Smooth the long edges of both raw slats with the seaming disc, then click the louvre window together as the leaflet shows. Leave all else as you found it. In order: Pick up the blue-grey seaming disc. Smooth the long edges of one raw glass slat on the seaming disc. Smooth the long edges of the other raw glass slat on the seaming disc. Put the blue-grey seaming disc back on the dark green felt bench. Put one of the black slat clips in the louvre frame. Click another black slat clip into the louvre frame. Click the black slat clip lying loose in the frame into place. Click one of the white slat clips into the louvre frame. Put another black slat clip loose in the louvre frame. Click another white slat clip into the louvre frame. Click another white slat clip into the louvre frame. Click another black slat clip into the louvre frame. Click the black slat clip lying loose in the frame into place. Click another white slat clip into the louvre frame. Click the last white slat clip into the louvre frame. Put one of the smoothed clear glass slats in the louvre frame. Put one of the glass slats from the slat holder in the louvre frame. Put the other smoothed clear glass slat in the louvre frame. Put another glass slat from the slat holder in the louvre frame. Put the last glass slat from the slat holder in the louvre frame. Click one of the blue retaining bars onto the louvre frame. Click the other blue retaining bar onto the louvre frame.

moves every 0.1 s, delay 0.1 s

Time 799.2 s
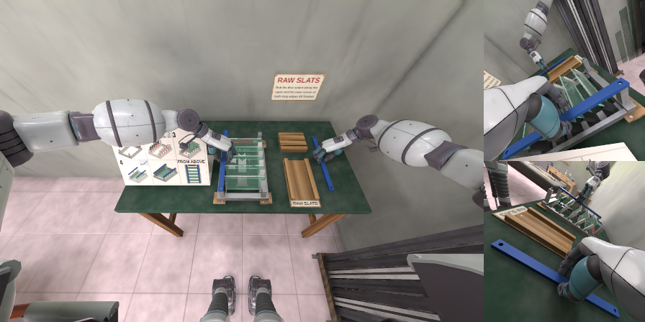C555 R605678377495600500400495501016t520538653i534574654m509574654e647579283 L473654360502600501400502501016t521461653i534424654m508424654e360563303 E500554

hold
hold
R489488498 L500499501t501488497i499506498m500506498
R475472496e508485496 L500500500t499500500i500501500m500501500
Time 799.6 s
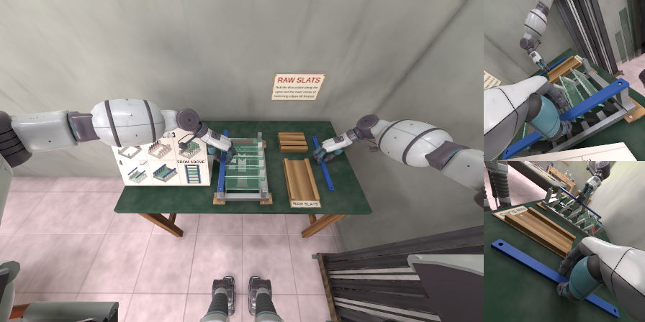C555 R605678377495600500400495500016t520538653i534574654m509574654e647578282 L473654360502600501400502501016t522460653i534424654m509424654e359563302 E500554

R459466494500499500500e508483496 L500500500t500501500i500499500m500499500
R450474491e503489500 L500498500
R444482490e500495503 L500485500t500500499i500499499m500499499
R445483492e498496505 L499469499499499501500t500498500i500501500m500501500
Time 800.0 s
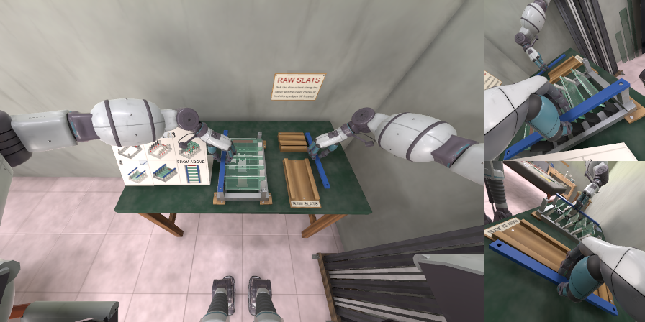C555 R590667375495600500400495500016t520538653i534574654m509574655e649574281 L473654360502600501400502501020t522463653i534422655m509422654e359563302 E500554

R445484491e497497508 L492459496499494503500t500502500i500497500m500497500
R444483490e495498510 L484459491500488505500t500506500i500493500m500493500
R443483489e493499512 L475467487499485507500t500510500i500490500m500490500
R443482490e491499514 L469475485499484507500
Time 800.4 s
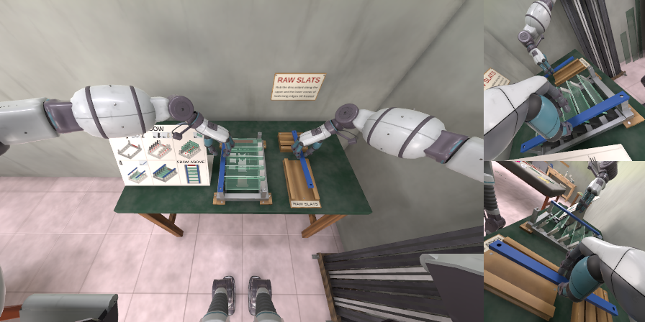C555 R565659370495600499400495500016t520538653i534574654m509574655e647572285 L469637358497600501401497490028t522466653i534418654m509417654e352551297 E500554

R444482492e489499517 L465484485498483507500
R444484491499499500500e487500519 L463492483497483507500
R444483492e485500521 L462495484497483507500
R444483492e484500522 L461497484497483507500
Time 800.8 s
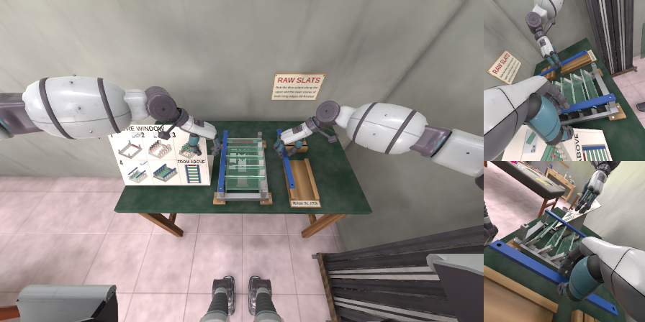C555 R542652367495600499400495499016t520538653i534574654m509574655e642571293 L454631351488599497407487466039t522472653i534412655m509412654e343544285 E500554

R446492491e482504522 L460498483497483507500
R451500491e481506521 L460498483496483507500
R469503495 L460498484496483507500i499500500
L461499484495483506500
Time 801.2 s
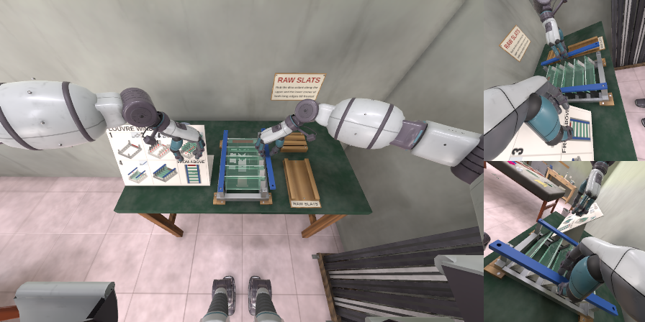C555 R521649363496600499400496499016t520538653i534574654m509574655e635572301 L438630344481597488419477445040t522472653i534412655m509412654e336542272 E500554

R500501500500500501500t503520494m499489495 L461499483495483506500
L461498484495483506500
L460497484494483506500
L459497484494484505500
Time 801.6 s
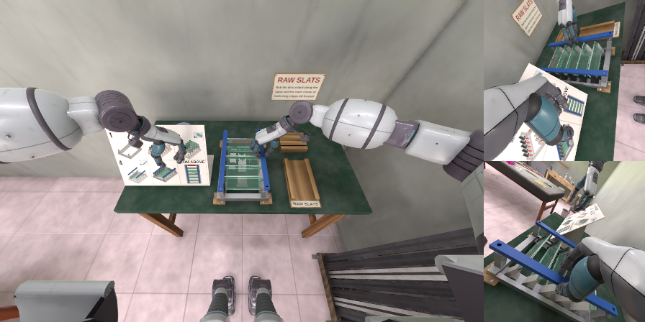C555 R520649363495600499400495499016t520538653i534574654m509574655e635573301 L421629337478595477437468429040t522472653i533412655m509412654e330542258 E500554

L458496484494484505500
L460495485494484505500
L475496490496490503500
L491498496498496501500
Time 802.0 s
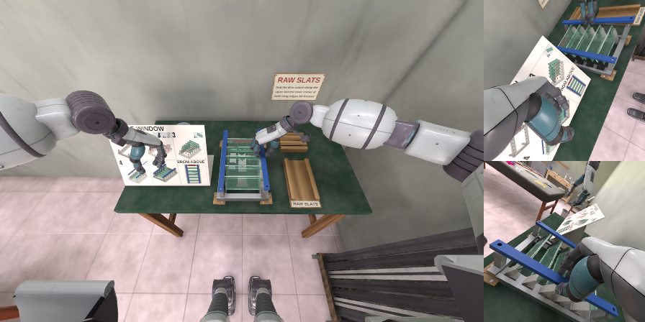C555 R520649363495600499400495499016t520538653i534574654m509574655e635573301 L405627329479591464456459420040t521472653i533412655m509412654e327542246 E500554

L500500500499500501500
hold
hold
hold
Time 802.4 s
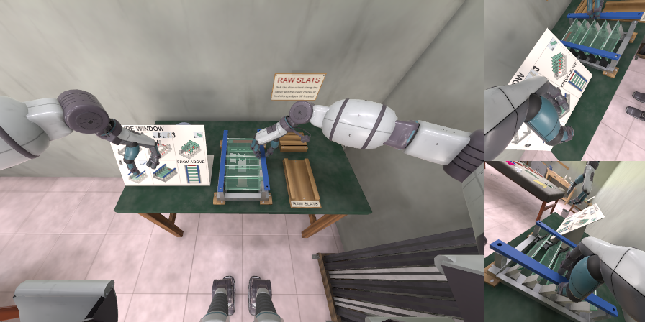C555 R520649363495600499400495499016t520538653i534574654m509574655e635573300 L404626329479591463457458420040t522472653i533412655m509412654e327542246 E500554

hold
R499499499 L500500499
L500500499
hold
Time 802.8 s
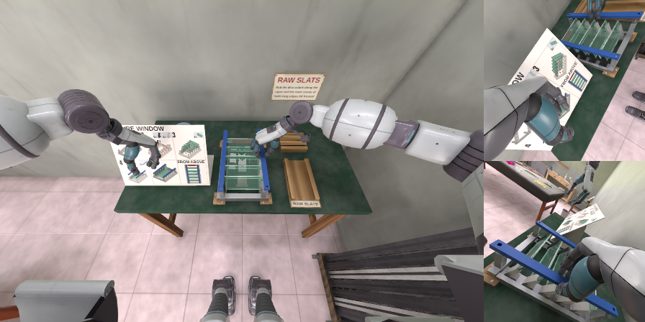C555 R520649363495600499400495499016t520538653i534574654m509574655e635573301 L404626329479591463457458420040t522472653i533412655m509412654e327542247 E500554

hold
R500500500501501501500
R501500501502503503500
R501502501
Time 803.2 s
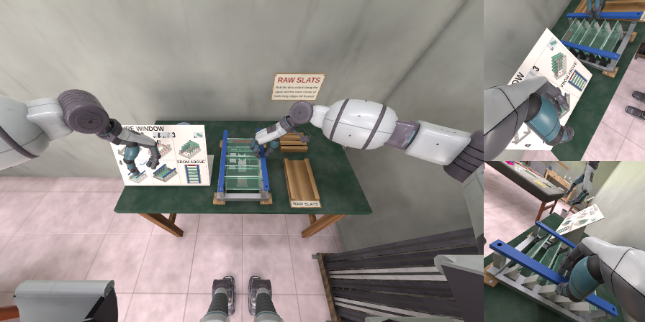C555 R520649363494600499400494500016t520538653i534574654m509574655e635573300 L404626329479591463457458420040t522472653i533412655m509412654e327542246 E500554

R501504500
R500505500
R500506501
R499506501
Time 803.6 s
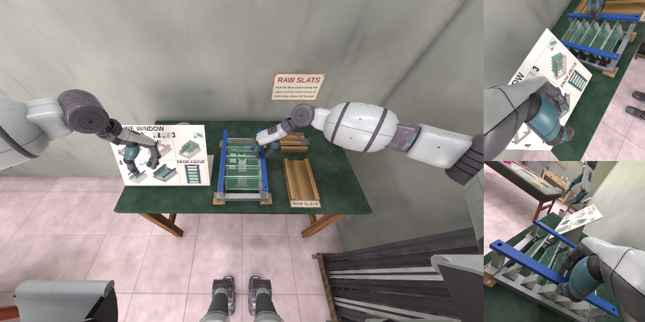C555 R520651363492600500400492501016t520538653i534574654m509574655e636574299 L404626329479591463457458420040t522472653i533412655m509412654e327542246 E500554

R499506500
R500504499
hold
hold
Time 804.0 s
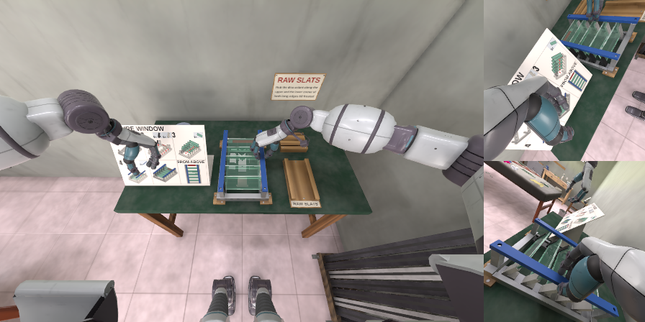C555 R520653363492600501400492501016t520538653i534574654m509574655e636575299 L404626329479591463457458420040t522472653i533412655m509412654e327542246 E500554

R500504500t504521494i498490496m499488495
R500507500
R500510500
R500513500
R500513500500500500500t503523493i498491497m499490496
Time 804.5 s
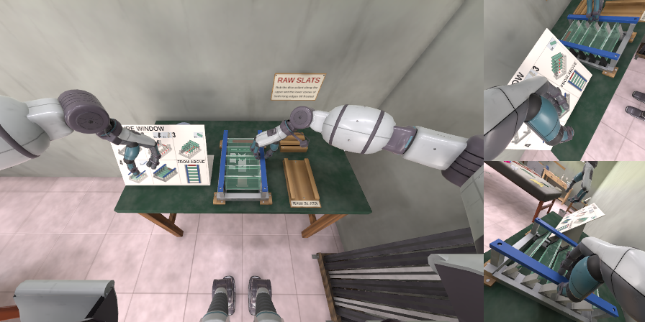C555 R520653364492600501400492501016t520538653i534574654m510574654e635576299 L404627329479591463457458420040t522472653i533412655m509412654e327542247 E500554

hold
R501508500
R501504500
R500500500
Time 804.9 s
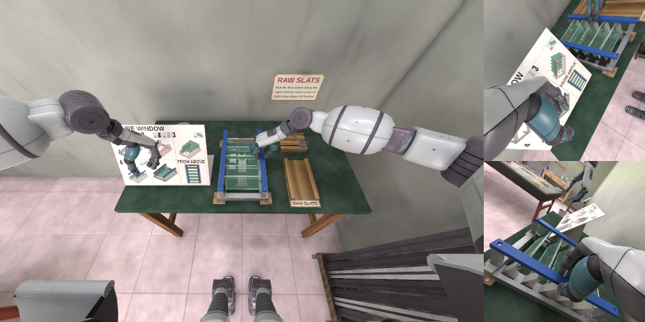C555 R520653364492600501400492501016t520538653i533574654m510574654e636576299 L404627329479590463457457420040t522472653i533412655m509412654e327542247 E500554

R500497500e501495501
R500496500
hold
hold
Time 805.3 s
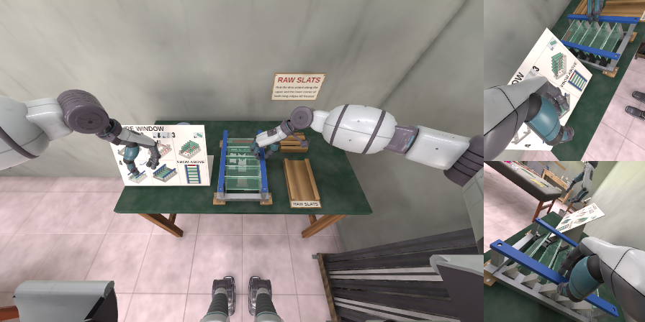C555 R520653363492600501400492501016t520538653i533574654m510575655e636575298 L404626328479591463457458420040t522472653i533412655m509412654e327542246 E500554

hold
R500500500t502516495i499493498m499492496
R499505499t500503500i500502501m500499500
Rt499491502i501506502m500503501
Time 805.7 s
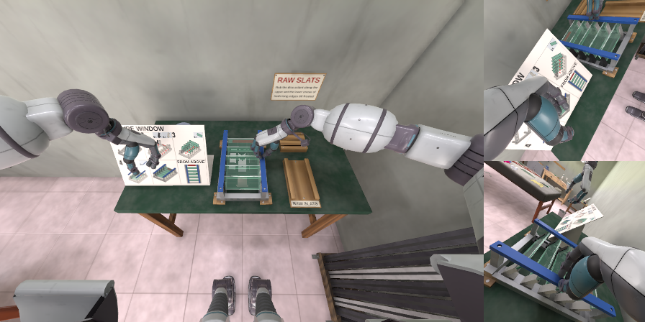C555 R520652364492600501400492501003t521547651i532568652m509572654e636574299 L404626329479591463457458420040t522472653i533412655m509412654e327542247 E500554

R499504499t499490502m500504501
R500490500i501504501
R503475499500501499500t500493502i500501500m500501500
R515468496500506497500t500495501i500502500m500502500
